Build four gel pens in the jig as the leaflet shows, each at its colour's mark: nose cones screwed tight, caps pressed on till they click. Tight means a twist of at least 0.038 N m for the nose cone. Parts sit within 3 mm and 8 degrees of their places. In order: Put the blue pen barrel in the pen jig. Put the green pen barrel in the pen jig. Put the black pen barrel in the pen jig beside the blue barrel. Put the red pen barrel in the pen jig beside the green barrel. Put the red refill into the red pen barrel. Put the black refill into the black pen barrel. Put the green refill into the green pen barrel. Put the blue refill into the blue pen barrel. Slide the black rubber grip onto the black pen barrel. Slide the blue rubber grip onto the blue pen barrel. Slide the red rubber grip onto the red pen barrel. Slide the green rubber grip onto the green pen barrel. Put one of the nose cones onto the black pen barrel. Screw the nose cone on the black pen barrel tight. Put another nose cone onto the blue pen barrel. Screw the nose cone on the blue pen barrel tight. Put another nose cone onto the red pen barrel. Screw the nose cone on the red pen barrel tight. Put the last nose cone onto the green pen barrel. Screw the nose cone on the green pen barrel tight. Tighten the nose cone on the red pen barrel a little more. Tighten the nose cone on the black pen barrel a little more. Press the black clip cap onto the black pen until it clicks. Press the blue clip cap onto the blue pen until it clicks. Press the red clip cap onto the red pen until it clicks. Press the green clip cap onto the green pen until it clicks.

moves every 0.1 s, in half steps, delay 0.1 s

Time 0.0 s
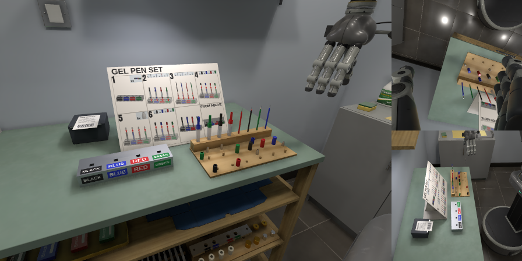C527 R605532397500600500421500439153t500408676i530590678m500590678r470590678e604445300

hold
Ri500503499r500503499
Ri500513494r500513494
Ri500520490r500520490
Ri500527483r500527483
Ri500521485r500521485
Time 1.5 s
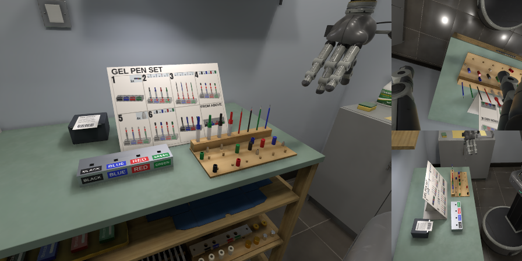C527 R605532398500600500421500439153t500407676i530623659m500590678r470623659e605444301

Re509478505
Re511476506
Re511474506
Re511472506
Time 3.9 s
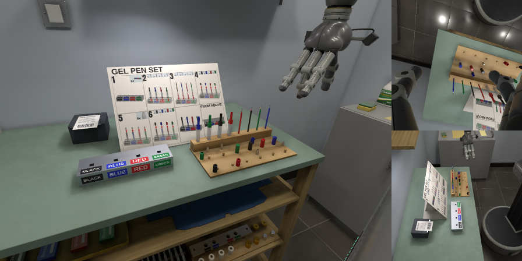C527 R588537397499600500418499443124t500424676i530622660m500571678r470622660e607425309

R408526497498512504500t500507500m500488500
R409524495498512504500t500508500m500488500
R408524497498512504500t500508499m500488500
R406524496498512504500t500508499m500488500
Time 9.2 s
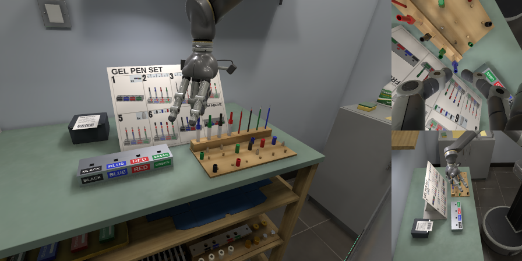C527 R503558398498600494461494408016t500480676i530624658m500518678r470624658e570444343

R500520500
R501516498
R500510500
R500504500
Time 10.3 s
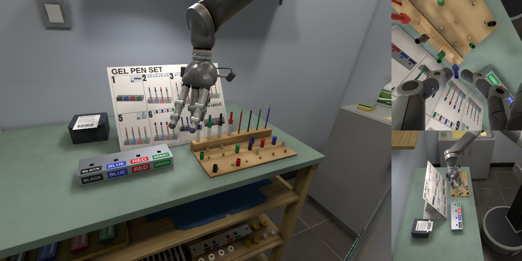C527 R503563398498600494461494408012t500481676i530624658m500516677r470624658e570446344

Rt500504499m500492498
Rt500506498m500488496
Rt500508498m500487496
Rt500511497m500485494
Rt500513496m500484492
Rt500514494
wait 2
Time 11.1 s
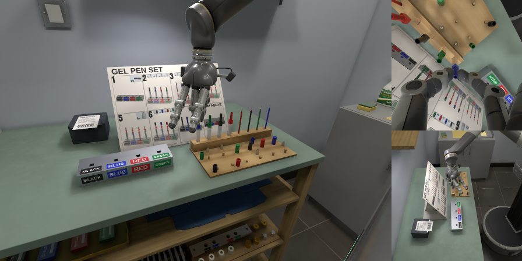C527 R503563398498600494461494408003t500484677i530624658m500510677r470624658e570446344

hold
R500488500
R500476500
R501462498
R499456497
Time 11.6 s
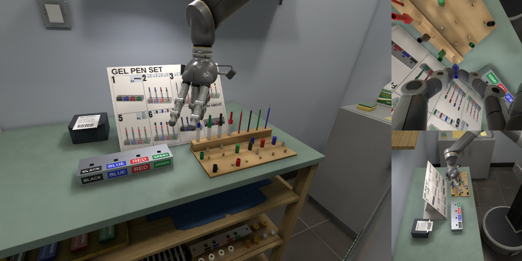C527 R503560398498600495461494408003t500485676i530624658m500510677r470624658e570445344

R490456497e499480490
R475464491e492486493
R451472482e476488498
R429480472e461492501
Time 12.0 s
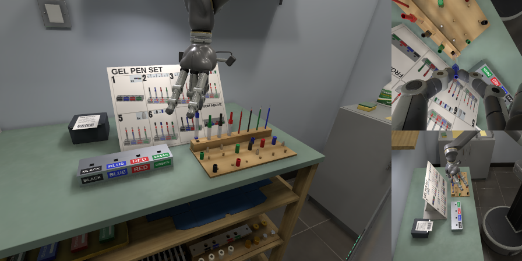C527 R501551397497600495461494408003t500485676i530624658m500510677r470624658e570440341

R415486467e450496504
R410490464e444500506
R407494465e444504506
R407496465e442508507
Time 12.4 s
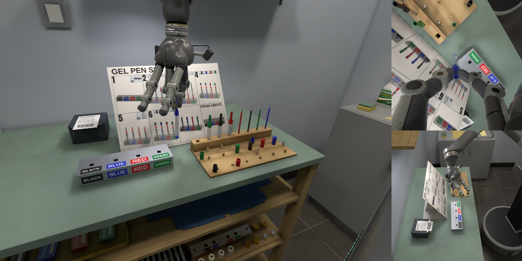C527 R483548390498600494461494408003t500485676i530624658m500510677r470624658e559439342

R408498463e438510505
R407500465e437512502
R407504465e435516503
R411508467e436518501
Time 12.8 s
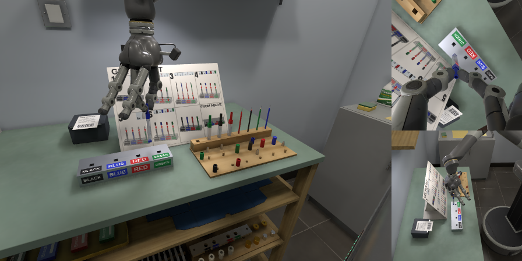C527 R465547383498600494461494408003t500485676i530624658m500510677r470624658e545441343

R420512467e441520499
R429514472e446522498
R452516480e463518500
R474514490e481512501
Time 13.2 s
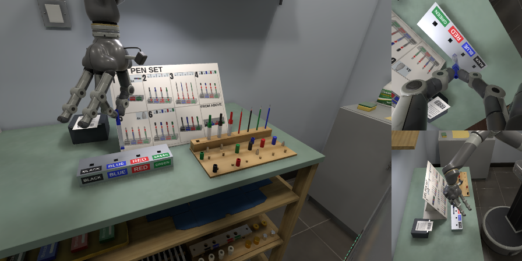C527 R445550375498600494461494408003t500485676i530624658m500510677r470624658e531446343

R490508497
hold
hold
R503500495
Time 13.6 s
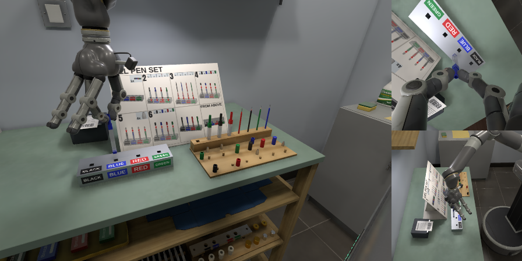C527 R441552374498600494461494408003t500485676i530624658m500510677r470624658e528448343

R505500487
R508502482
R509506480
R506508485
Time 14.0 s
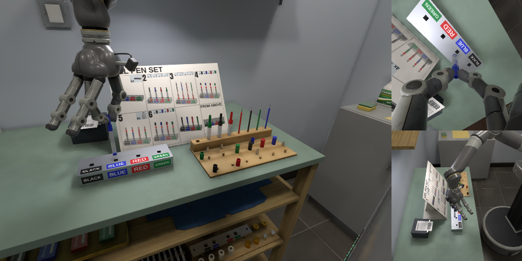C527 R442552371498600494461494408003t500485676i530624658m500510677r470624658e530447343

R502510492
R500510496
R501510498
R500508500
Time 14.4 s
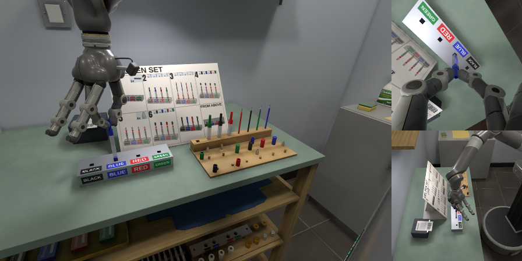C527 R443554369498600494461494408003t500485676i530624658m500510677r470624658e530446343

R500506500
R500504500
hold
hold
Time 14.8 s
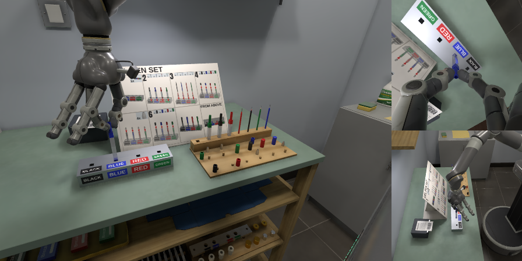C527 R443556369498600494461494408003t500485676i530624658m500510677r470624658e530447343

hold
R500506500
R500514500
R501524498
R501528498
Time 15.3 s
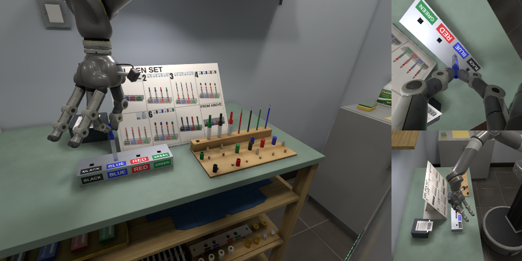C527 R443558369498600494461494408003t500485676i530624658m500510677r470624658e530448343

R501524498
R500518500
hold
hold
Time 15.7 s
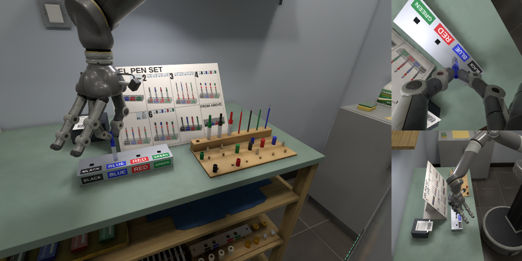C527 R443563368498600494461494408003t500485676i530624658m500510677r470624658e529450344

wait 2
R500500500t500501500i500501499m500498499r500501499
Rt500499500i500501500m500499500r500501500
Rt500499500m500501500
R500498500t500498500m500502500
